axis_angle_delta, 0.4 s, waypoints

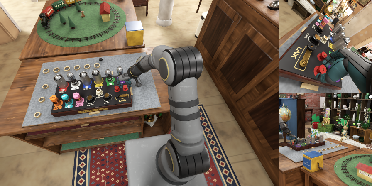R 492 162 85, 1 0 -100, 35 94 0, 32, tips 13 17 104, 18 61 105, 3 61 105. Base. Head -9 56. Camera 10 148 724, 55 -8 -83, -15 -99 0

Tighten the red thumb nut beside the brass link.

position: -0.2 -0.3 -0.1; rotation: -0.01 0.01 1.00 56.9; gripper: 2.2; thumb: 0.0 0.5 0.0; index: 0.0 -0.4 0.0; middle: 0.0 -0.5 0.0
base: 0.0 0.0 0.0
